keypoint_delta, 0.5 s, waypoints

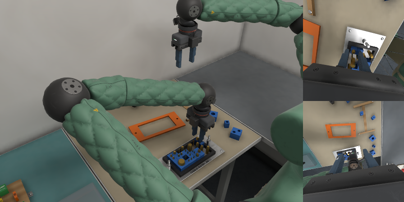R 125 511 909, 0 100 0, 80 0 60, 57. L 183 787 784, 0 100 0, 60 0 -80, 29. Camera 1653, -1 61 79, 100 1 0

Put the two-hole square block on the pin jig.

R512515496502501499500501501 L347434486
